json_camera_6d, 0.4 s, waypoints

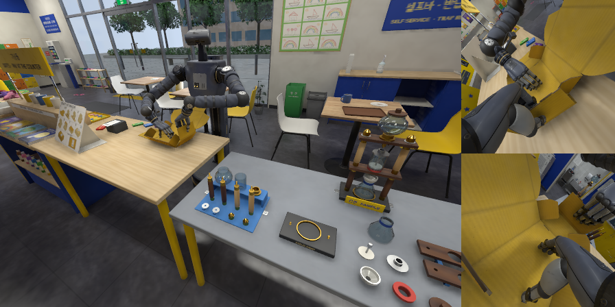R -466 -122 1410, 7 86 50, 96 7 -26, 96, tips 15 -9 123, 21 102 125, 4 102 125, -13 103 121, -28 101 104. L -298 -156 1278, 9 87 48, 83 20 -52, 0, tips 16 -33 123, 21 -45 124, 4 -45 124, -12 -47 122, -28 -49 109. Base. Camera 1394, -4 -86 -51
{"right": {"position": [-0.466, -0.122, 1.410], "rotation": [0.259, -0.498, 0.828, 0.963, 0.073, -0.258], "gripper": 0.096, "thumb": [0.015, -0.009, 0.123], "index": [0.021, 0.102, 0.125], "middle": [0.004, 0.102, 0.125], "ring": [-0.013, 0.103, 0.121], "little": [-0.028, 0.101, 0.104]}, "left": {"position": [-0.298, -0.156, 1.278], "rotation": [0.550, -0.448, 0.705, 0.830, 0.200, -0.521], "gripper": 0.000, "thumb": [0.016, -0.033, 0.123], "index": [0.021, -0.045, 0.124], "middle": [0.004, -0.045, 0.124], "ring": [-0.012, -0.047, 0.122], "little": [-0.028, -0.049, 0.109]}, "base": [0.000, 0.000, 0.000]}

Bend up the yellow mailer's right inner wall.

{"right": {"position": [-0.466, -0.114, 1.416], "rotation": [0.256, -0.505, 0.824, 0.963, 0.060, -0.263], "gripper": 0.081, "thumb": [0.014, -0.004, 0.124], "index": [0.021, 0.102, 0.126], "middle": [0.004, 0.100, 0.126], "ring": [-0.012, 0.103, 0.121], "little": [-0.028, 0.102, 0.104]}, "left": {"position": [-0.271, -0.133, 1.272], "rotation": [0.553, -0.445, 0.705, 0.833, 0.314, -0.455], "gripper": 0.000, "thumb": [0.020, -0.059, 0.113], "index": [0.018, -0.028, 0.114], "middle": [0.006, -0.031, 0.114], "ring": [-0.012, -0.048, 0.122], "little": [-0.028, -0.048, 0.109]}, "base": [0.000, 0.000, 0.000]}
